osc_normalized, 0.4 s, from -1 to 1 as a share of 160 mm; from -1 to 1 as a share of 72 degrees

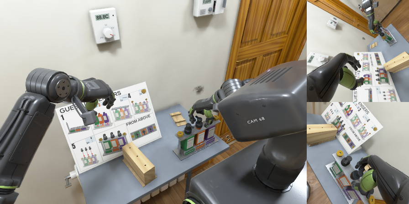R 401 -171 1058, -1 0 -100, 91 42 -1, 43, tips 15 18 124, 24 76 125, 6 76 125, -10 41 64, -21 38 58. L 442 222 1268, 43 1 -90, -30 94 -14, 31, tips 15 -24 124, 24 -70 125, 6 -70 125, -10 -40 66, -21 -39 60. Base. Camera -63 295 1625, 73 -37 -58, -48 -87 -4

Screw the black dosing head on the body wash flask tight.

[0.001, -0.009, 0.001, 0.003, -0.008, 0.497, 0.10, 0.000, 0.000, 0.000, 0.000, 0.000, 0.000, 0.000, 0.000, 0.000, 0.000, -0.008, 0.007, 0.000, 0.000, 0.000, 0.000, 0.000, 0.000, 0.000, 0.000, 0.000, 0.34, 0.000, 0.000, 0.000, 0.000, 0.000, 0.000, 0.000, 0.000, 0.000, 0.000, 0.000, 0.000, 0.000, 0.000, 0.000, 0.000, 0.000, 0.000]
